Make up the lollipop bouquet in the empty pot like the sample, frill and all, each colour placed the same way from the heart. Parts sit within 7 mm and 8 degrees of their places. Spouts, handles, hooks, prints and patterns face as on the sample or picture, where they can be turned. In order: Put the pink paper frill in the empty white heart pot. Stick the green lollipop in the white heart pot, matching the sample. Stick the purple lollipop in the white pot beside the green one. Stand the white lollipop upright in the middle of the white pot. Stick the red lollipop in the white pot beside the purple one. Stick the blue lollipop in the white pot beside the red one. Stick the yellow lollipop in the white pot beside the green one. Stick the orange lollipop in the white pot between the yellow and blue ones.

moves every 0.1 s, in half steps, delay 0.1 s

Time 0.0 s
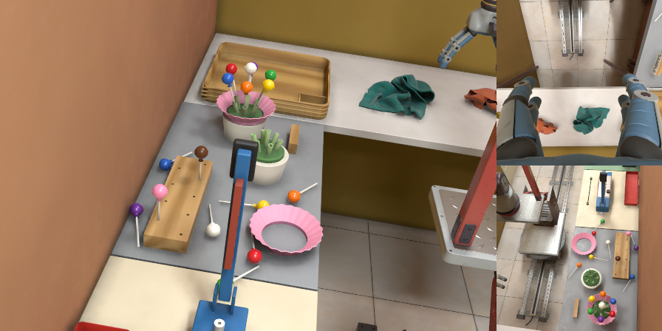C535 R658643590500600499401500511126t518426647i518574647m482574647r482426647e662525513

hold
B498500505
B494500518
B488500536
B482500552
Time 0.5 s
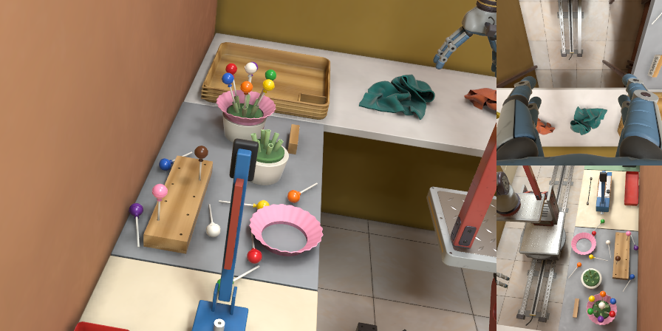C535 R652643589500600499400500509126t518426647i518574647m482574647r482426647e660525513

B478501564
B476503571
B476504572
B477504567
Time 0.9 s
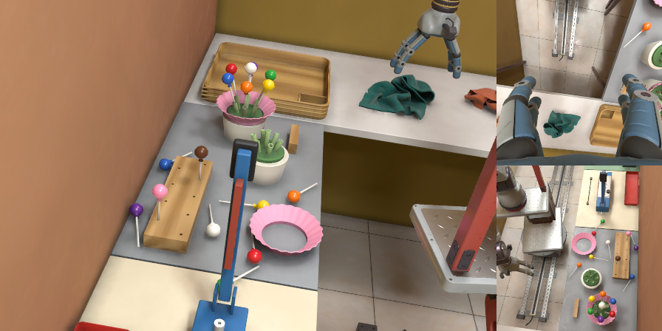C535 R619643576500600499400500491126t518426647i518574647m482574647r482426647e642525504

B481504556
B487504541
B494503522
hold
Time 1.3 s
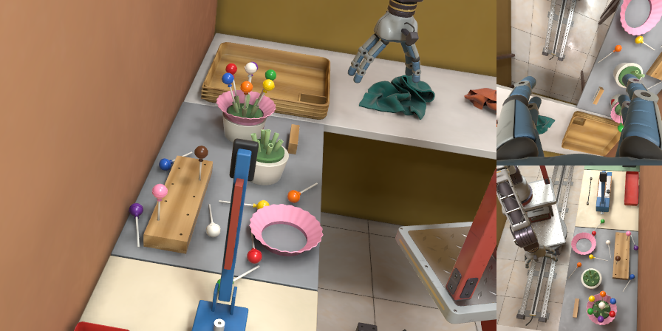C535 R594643562500600499403500476126t518426647i518574647m482574647r482426647e625525492

hold
hold
hold
R499502498498498501500
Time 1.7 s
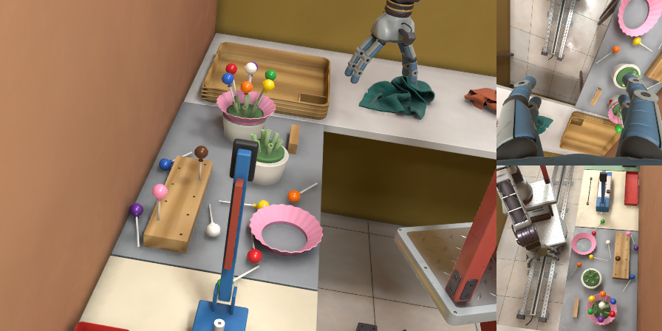C535 R594643562500600499403500476126t518426647i518574647m482574647r482426647e624525491

R493518492495490510500t500504500i500496500m500496500r500504500
R485538486489482518500t500507500i500493500m500493500r500507500
R477564477486478523500t500510500i500490500m500490500r500510500
R468582470486476523500t500510500i500490500m500490500r500510500
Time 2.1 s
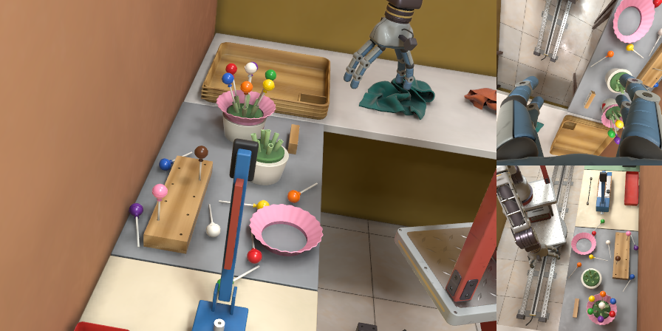C535 R592648560493600494405491469120t518432647i518568647m482568647r482432647e624526493

R461594462486476523500t500509500i500490500m500490500r500510500
R459598459486476523500t500507500i500490500m500490500r500510500
R459598459486476523500t500505500i500489500m500489500r500511500
R459598459486476523500t500505500i500489500m500489500r500511500
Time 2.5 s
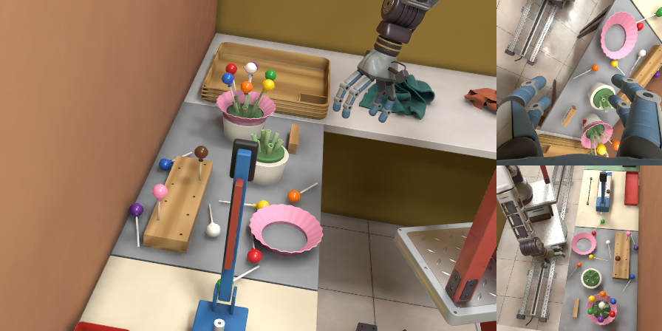C535 R584666552479596482415473456097t518443647i518555647m482555647r482445647e621534503

R456598456484476524500t500506500i500489500m500489500r500511500
R456598456484476524500t500507500i500489500m500489500r500511500
R458598455486474523500t500508500i500489500m500489500r500511500
R456596453486474523500t500509500i500489500m500489500r500511500
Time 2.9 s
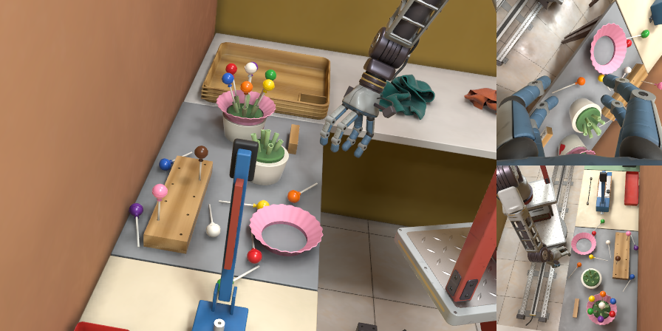C535 R575686542468589467429455447076t518451647i518542647m482542647r482458647e615547515

R455596452487476525500t500509500i500488500m500488500r500512500
R455592452487478525500t500508500i500488500m500488500r500512500
R460580455487478522500t500509500i500488500m500488500r500512500
R467562462487480519500t500510500i500488500m500488500r500512500
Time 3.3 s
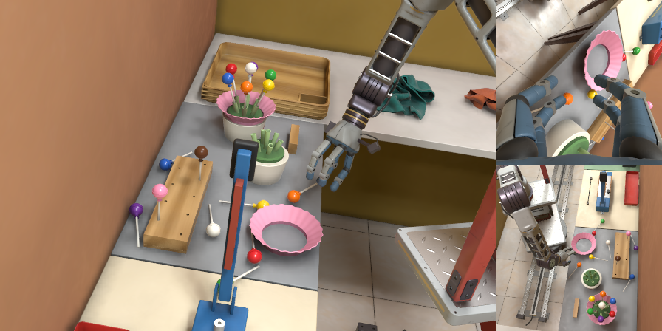C535 R566704532461579453447439441051t518461647i518529647m482529647r482471647e607565526

R480534477492488512500t500511500i500492500m500492500r500508500
R493514492t500511499i500494499m500494499r500506499
Rt500511499i500495499m500495499r500505499
R501500502t500511500
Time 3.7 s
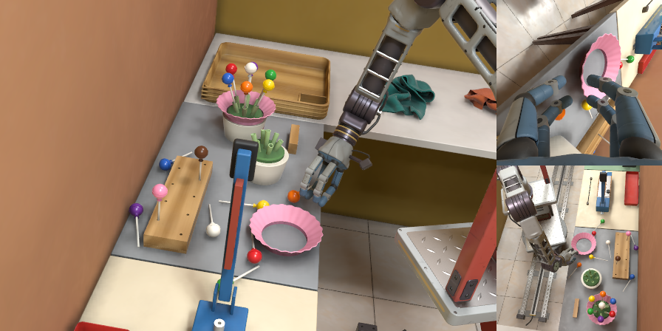C535 R562710528460574446456433441028t518475647i518519647m482519647r482481647e603575530

Rt500506498i500489496m500489496r500511496
Rt500499500i500499500m500499500r500501500
Rt500501500
Rt500505499i500496499m500496499r500504499
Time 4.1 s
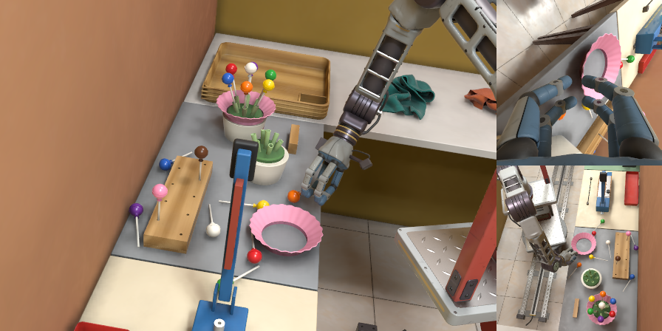C535 R562710528460574446455433441016t518481646i518513645m482513645r482487645e603575530

Rt500516494i500479491m500479491r500521491
Rt500500501i500502501m500502501r500498501
R497502497t500496502
R491512484t500494503
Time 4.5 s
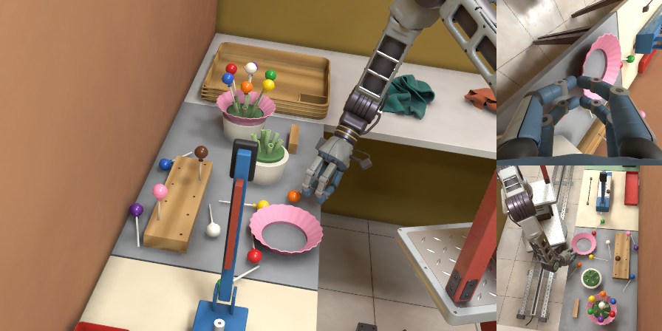C535 R562710528460574447455433441003t518488645i518507644m482508644r482492644e603575530

R482524470
R478532466
R481532472t500501500i500499500m500499500r500501500
R486524481t500505500i500495500m500495500r500505500
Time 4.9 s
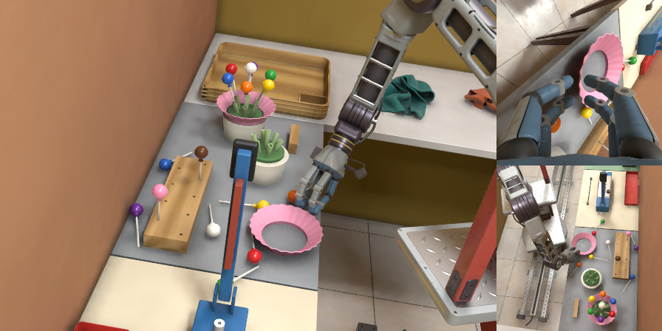C535 R559715523460574446455433441015t518484646i518515647m482515647r482485647e600578529

R489514488
Rt500505500i500495500m500495500r500505500
Rt500505500i500495500m500495500r500505500
Rt500505500i500495500m500495500r500505500
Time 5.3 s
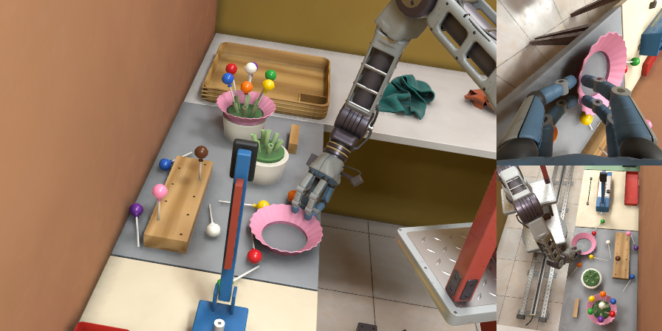C535 R558718521460574446455433441005t518490646i518510647m482510647r482490647e597580529

Rt500505500i500495500m500495500r500505500
Rt500501500i500497499m500497499r500503499
R500502500t500504497i500492496m500492496r500508496
Rt500508495i500487493m500487493r500512493
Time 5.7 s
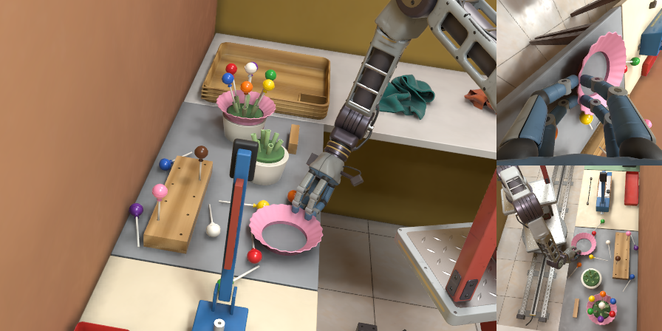C535 R558718521460574447455433441000t518492647i518508647m482508647r482492647e597580529

Rt500509495i500487493m500487493r500513493
Ri500488494
R500492500
R500476500
